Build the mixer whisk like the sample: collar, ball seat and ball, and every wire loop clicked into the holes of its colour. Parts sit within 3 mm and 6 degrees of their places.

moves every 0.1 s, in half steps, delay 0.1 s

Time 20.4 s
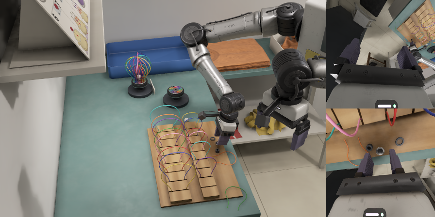C537 R544776561481598498485499599042e521694628 L562662438500600500439500580094e642632444

R499518499
hold
hold
hold
R500500500499500501464
hold
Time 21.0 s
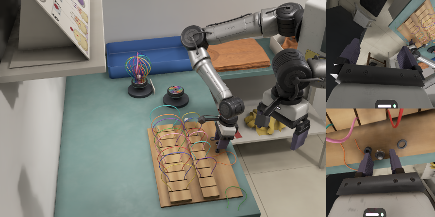C537 R544780561480598497485500599042e521696627 L562662438500600500439500580094e642632444

hold
hold
hold
hold
hold
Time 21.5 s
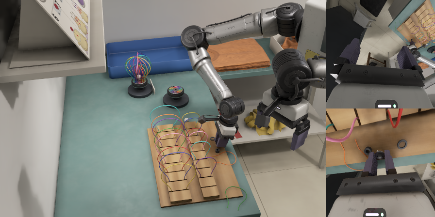C537 R544780561480598497485500599021e521696627 L562662438500600500439500580094e642632444

hold
R500486500
R500462500
R497432505
R491410514
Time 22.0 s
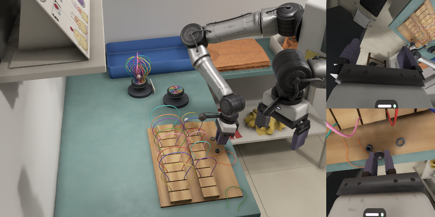C537 R544775561480598497485500599021e521694628 L562662438500600500439500580094e642632444

R485408529
R479420543
R471440561e516452582
R461460577e528456601
R455480591
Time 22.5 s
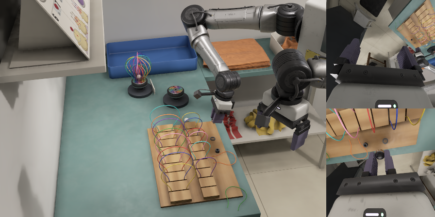C537 R539755572480598497485500599021e521681643 L562662438500600500439500580094e642632444

R452498596
R451510599
R450514600
R450514603
R451514602
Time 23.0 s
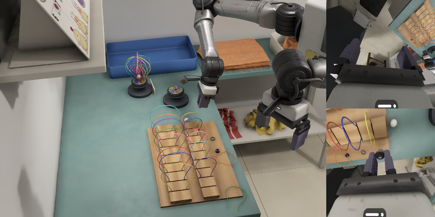C537 R526755597480598497485500599021e535676671 L562662438500600500439500580094e642632444

R450514600
R450514600
R450514600500500500500
R451514599
R450514598e546496531
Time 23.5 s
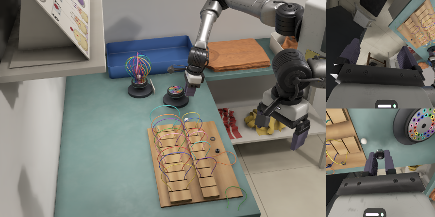C537 R513759624480598497485500599021e552673688 L562662438500600500439500580094e642632444

R450514598e539500526
R456512587
R468510566
R479506540
R492502518
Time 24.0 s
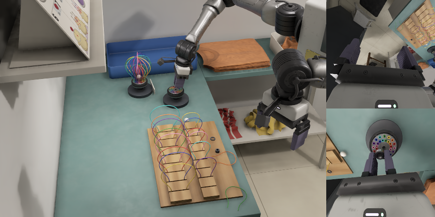C537 R503762645480598497485500599021e561672694 L562662438500600500439500580094e642632444

hold
hold
hold
R500510500
R500522500
R500524500
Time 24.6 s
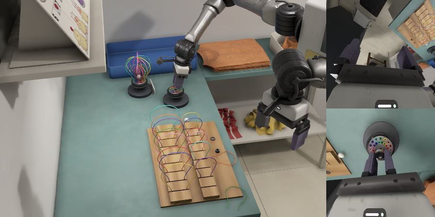C537 R502763646480598497485500599021e561672694 L562662438500600500439500580094e642632444

R500518497
hold
R500504500
hold
hold
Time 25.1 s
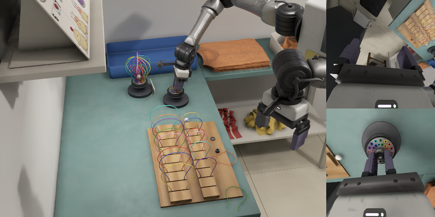C537 R502767646480598497485500599021e559672693 L562662438500600500439500580094e642632444

R500506500
R503514500
R504520499
R504520499
hold
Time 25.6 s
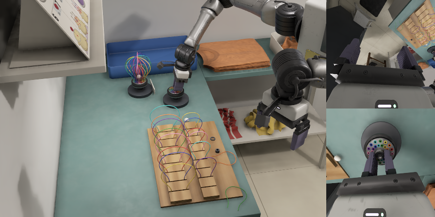C537 R502769646479598497485500599021e558673692 L562662438500600500440500580094e642632444

hold
R504512499
R501504499
R500498500
R500494500
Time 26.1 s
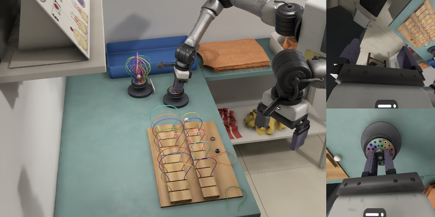C537 R502769646480598497485500599021e558673692 L562662438500600500439500580094e642632444

hold
hold
hold
R500500500
R500504500500500500510
hold
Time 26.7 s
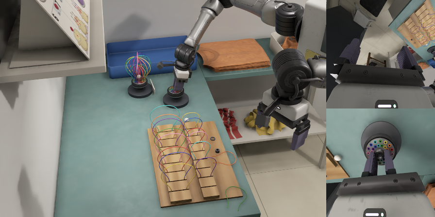C537 R502768646480598497485500599021e558673692 L562662438500600500439500580094e642632444

hold
R500500500
hold
hold
R500496500
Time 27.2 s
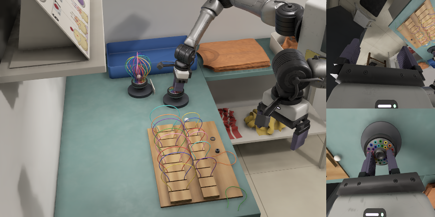C537 R502769646480598497485500599031e558673692 L562662438500600500439500580094e642632444

R500478500
R500460500
R500460497501496499500
R502476490501492499500
R506496479503484497500
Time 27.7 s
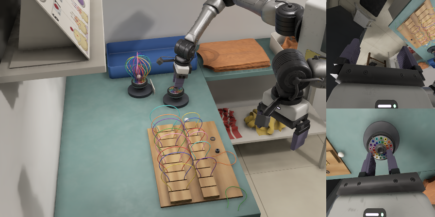C537 R502762646481598497483500599031e561672694 L562662438500600500439500580094e642632444

R509508471503476497500
R511514461504470496500
R513516457506466495500
R514518456506462495500
R514518456507462496500
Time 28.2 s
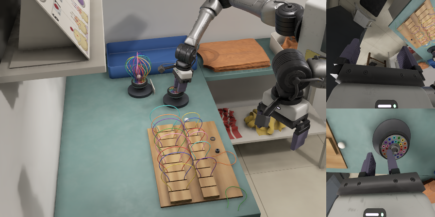C537 R505764637485599497459497591031e556672691 L562662438500600500439500580094e642632444

R514518456507462496500
R513516454507462496500
R513516454509462498500
R513516454509464498500
R514518456509464498500
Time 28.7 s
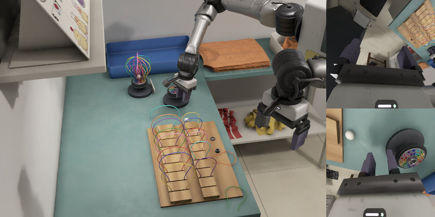C537 R508769625488599499430493571031e548675684 L562662438500600500439500580094e642632444

R513518457507462499500e464506465
R513518457507462499500
R510514454508462501500
R513518457508464501500
R512516460507464502500
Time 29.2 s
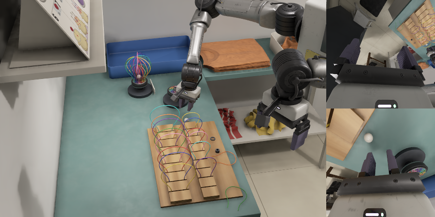C537 R512773614489599503411489543031e539677675 L562662438500600500439500580094e642632444

R511512467506472500500
R507508475504480502500
R502506487501490501500
R502502496500496500500
hold
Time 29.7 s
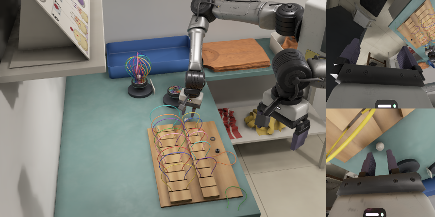C537 R513776607487599504404486525031e534679668 L562662438500600500439500580094e642632444

hold
R496522501
R493542504
R493546504
R496534501
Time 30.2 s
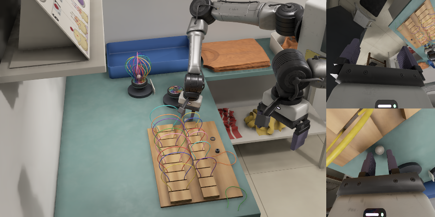C537 R513781607487599504404487525031e532681666 L562662438500600500439500580094e642632444

R499518501
hold
hold
R500500500
R500500500500500500476
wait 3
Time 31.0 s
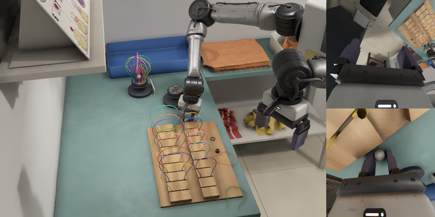C537 R512785608487599504404487525031e531683664 L562662438500600500439500580094e642632444

hold
hold
R500496500
R500476500
R499452501
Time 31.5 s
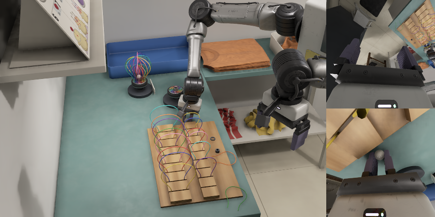C537 R512785608487599504404487525020e531683664 L562662438500600500439500580094e642632444

R497424505500504500500
R496408511500508500500
R496412520500512497500
R494426527500516497500
R492446536499524496500
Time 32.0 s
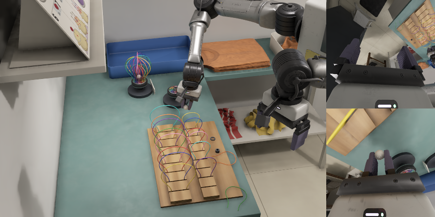C537 R512766610488599504405487530020e538676674 L562662438500600500439500580094e642632444

R492466542499528496500
R488484550499532496500
R488498553497536497500
R487506554496536496500
R487510554496536496500
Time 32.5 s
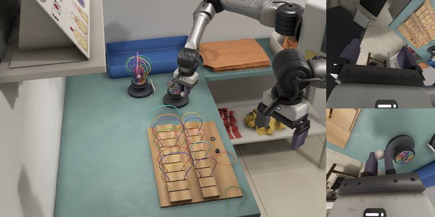C537 R509758621493600505416491553020e546674683 L562662438500600500439500580094e642632444

R487510554497536497500
R488510553497536497500
R490510555496536496500
R488510553495536497500
R488510553496536498500
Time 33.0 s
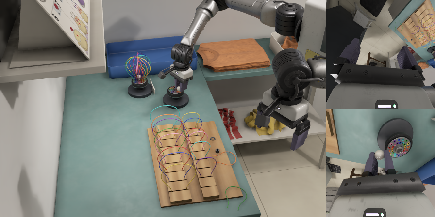C537 R506760635498600503437496578020e552673688 L562662438500600500439500580094e642632444

R488510550496534498500
R490508541497526500500
R493506528497518500500e514504507
R496502514499510499500
hold
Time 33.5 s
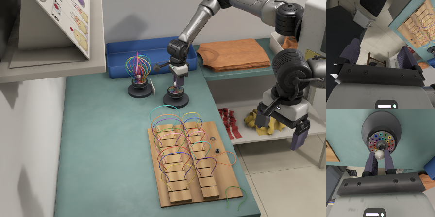C537 R503762647500600500460500592020e556673691 L562662438500600500439500580094e642632444

hold
hold
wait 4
R503512500
R501520501
R501520501
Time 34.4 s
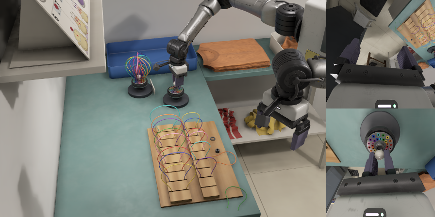C537 R503763647500600500461500592020e556673691 L562662438500600500439500580094e642632444

R500512500
R499506499
hold
R500502500
hold
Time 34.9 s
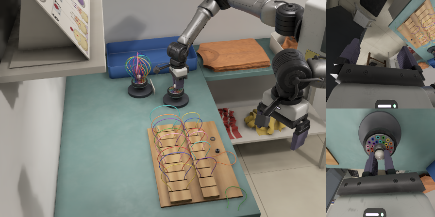C537 R503766647500600500461500592020e555673690 L562662438500600500439500580094e642632444

R500502500500500500515
hold
hold
hold
R500494500
R500474500
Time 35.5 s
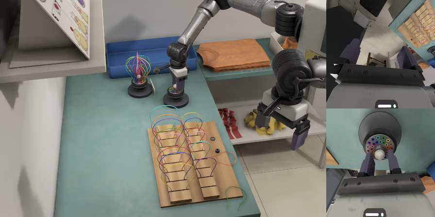C537 R503766647500600500461500592035e555673690 L562662438500600500439500580094e642632444

R500450497
R502426487500502500500
R504414475
R508420458500504500500
R512436441500504500493
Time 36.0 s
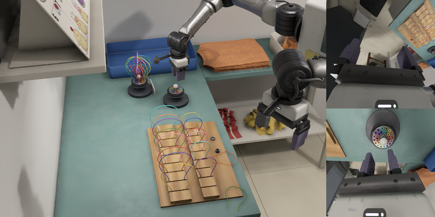C537 R504750644500600500462500593035e560672694 L562662438500600500439500580094e642632444

R516458422500506500500
R517478408500508500500
R519498398500508500500
R521510394500508500500
R522516392499508499500
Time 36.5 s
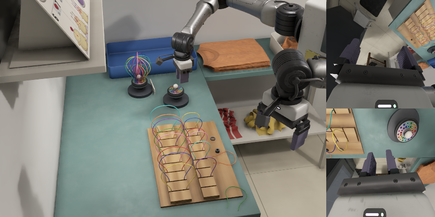C537 R508743622499600500468499595028e552672688 L562662438500600500439500580094e642632444

R522516392499510499500e431500431 Le500498500
R521518394500510500500
R519516392499508501500
R522520392500508500500
R522518392500508500500
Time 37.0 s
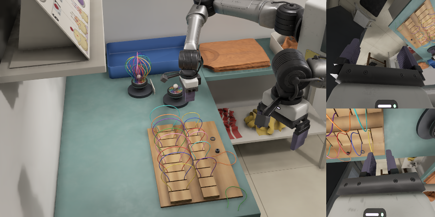C537 R514747593500600500476500597028e535673670 L562662438500600500439500580094e642632444

R521518394500508500500
R519518398499508499500e455506404
R517516413497508500500
R514516431499506501500
R510526457
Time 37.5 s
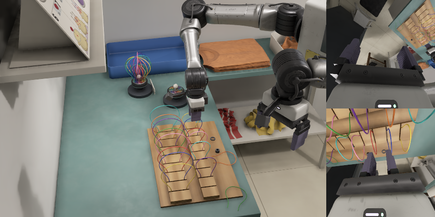C537 R519752568500600500483500599028e522675645 L562662438500600500439500580094e642632444

R504538478500502500500
R502546493
R500544500
R500528500
hold
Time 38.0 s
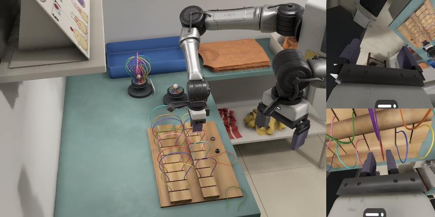C537 R520762563500600500485500599028e520680637 L562662438500600500439500580094e642632444

R500500500
hold
R500500500500500500473
hold
hold
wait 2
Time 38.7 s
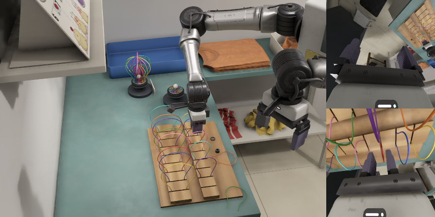C537 R520763563500600500485500599022e520681637 L562662438500600500439500580094e642632444

hold
hold
hold
R500496500
R500476500
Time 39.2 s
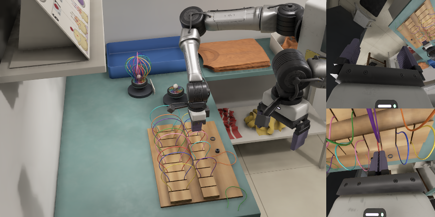C537 R520763563500600500485500599002e520681637 L562662438500600500439500580094e642632444

R500448500
R499420501
R498400504500502500500
R498394513500506500500e507450532
R496398522500512500500
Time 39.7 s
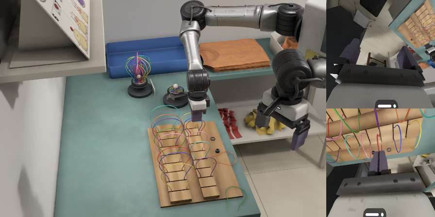C537 R520747564500600500485500599002e520674641 L562662438500600500439500580094e642632444

R492418534501518499500
R490440543501524499500
R487464554500530500500
R486482563500534500500
R485496567500536500500
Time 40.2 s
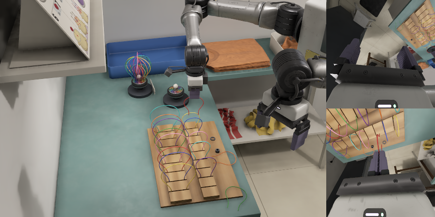C537 R518728573500600500503500600002e525667653 L562662438500600500439500580094e642632444

R483504568500538500500
R483510568500538500500
R484512570501538499500
R484512570501538499500
R483512568500538500500
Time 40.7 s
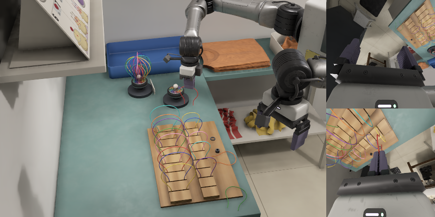C537 R514729591500600500536500593002e534669669 L562662438500600500439500580094e642632444

R483510568500536500500
R483510568500536500500
R483510568501538501500
R484512570501538501500
R484512570500538500500
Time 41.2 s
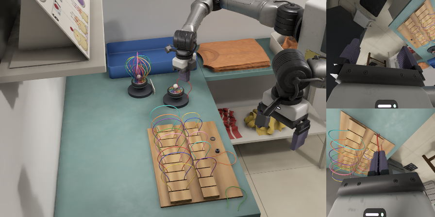C537 R509731609500600500565500576002e544671681 L562662438500600500439500580094e642632444

R484512570500538500500
R483510568500538500500
R485510567500536500500
R483510568500538500500
R484510570500538500500e535508522
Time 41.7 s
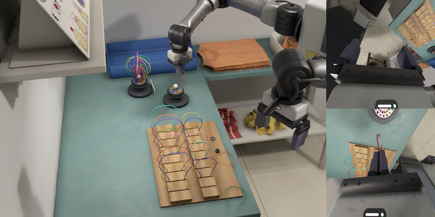C537 R505734627500600500587500549002e555672690 L562662438500600500439500580094e642632444

R483510568500536500500e534510520
R485510564500534500500
R488508550501528501500
R492506536501520501500
R495502518500512500500
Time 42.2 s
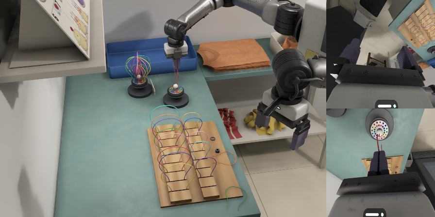C537 R501737644500600500598500520002e562673695 L562662438500600500439500580094e642632444

hold
R500500500
hold
R500504500
R499522499
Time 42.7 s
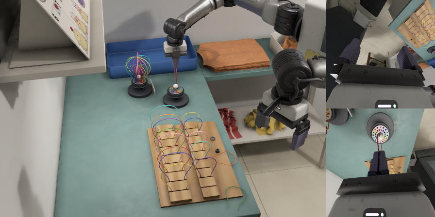C537 R501737646500600500599500515002e563673696 L562662438500600500439500580094e642632444

R500542497
R500546497
R500542500
R500530500
R500524500
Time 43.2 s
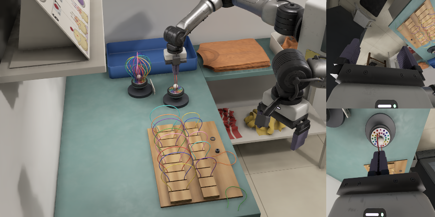C537 R500747646500600500599500515002e560673694 L562662438500600500439500580094e642632444

R501520499
R501520499
R504518499
R504518499
hold
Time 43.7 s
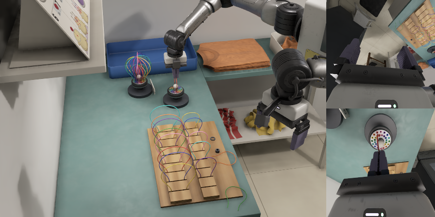C537 R500751646500600500599500515002e559673693 L562662438500600500440500580094e642632444

hold
R506510500
R503502500
R501496501
R500492500
R499492501
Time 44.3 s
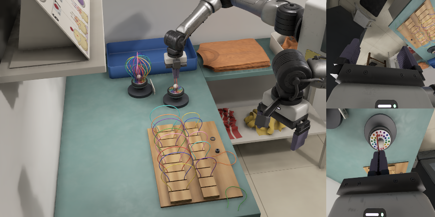C537 R501751646500600500599500515002e559673693 L562662438500600500439500580094e642632444

hold
hold
hold
R500502500
R500504500500500500512
R500504500
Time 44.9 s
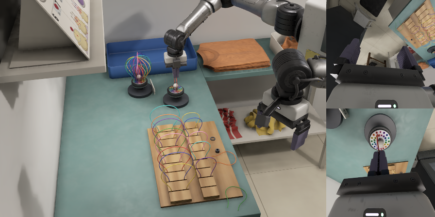C537 R500750646500600500599500515002e559673693 L562662438500600500439500580094e642632444

hold
hold
hold
hold
R500496500
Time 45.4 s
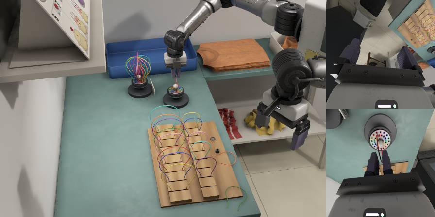C537 R500751646500600500599500515014e559673693 L562662438500600500439500580094e642632444

R501474499
R503450495e515506508
R510438484
R516442470500500500509
R527460455
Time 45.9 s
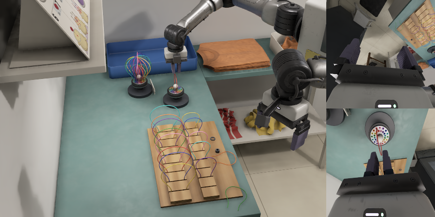C537 R501742644500600500599500515014e562673695 L562662438500600500439500580094e642632444

R533482441
R541510426
R546530414500502500500
R552542408
R554544407500502500500
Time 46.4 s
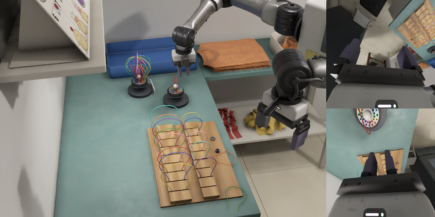C537 R511740628500600500599500514023e557672692 L562662438500600500439500580094e642632444

R552544408
R552544408
R552544408499502499500e429506429
R552544408
R550542408
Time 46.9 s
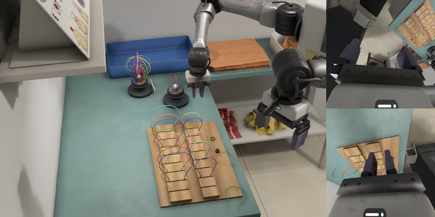C537 R525752604500600500599500513023e540674677 L562662438500600500439500580094e642632444

R554544410500502500500
R552544408
R552544408e448530393
R551544410e457534385
R552544408500502500500e466540383
